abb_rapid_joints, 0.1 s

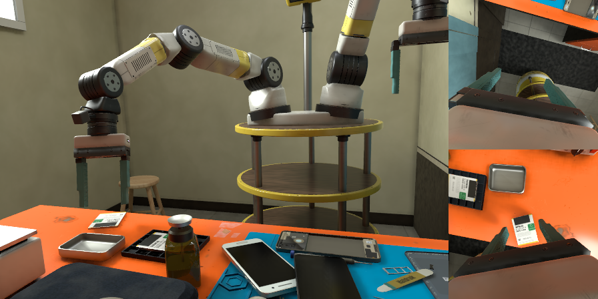R joints 27 69 22 48 -24 52 -33, 805 -359 53, 23 10 -97, 39 -92 0, 77. L joints 11 16 -6 108 -9 54 -12, 514 313 266, 0 0 -100, 0 -100 0, 110. Camera 1359 125 263, -93 -33 -16, -33 94 -5
T_ROB_R: MoveAbsJ [27.5,69.4,21.9,48.0,-23.6,52.1,-33.0], vmax, fine, tool0;
T_ROB_R: g_MoveTo 77.3;
T_ROB_L: MoveAbsJ [11.4,16.3,-5.8,108.0,-8.9,53.6,-11.8], vmax, fine, tool0;
T_ROB_L: g_MoveTo 110.0;

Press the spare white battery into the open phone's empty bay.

T_ROB_R: MoveAbsJ [27.5,70.9,21.9,45.8,-23.8,53.7,-34.6], vmax, fine, tool0;
T_ROB_R: g_MoveTo 74.3;
